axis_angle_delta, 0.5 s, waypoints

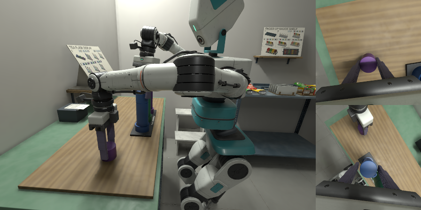R 405 139 204, 12 13 -98, 74 -67 0, 73. L 502 343 39, 0 0 -100, -4 -100 0, 58. Base. Camera 296 815 394, 5 -94 -33, -100 -6 2

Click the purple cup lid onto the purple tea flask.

right position: 1.7 -2.6 5.6
left position: -0.4 -2.2 10.4; gripper: 4.8
base: 0.0 0.0 0.0
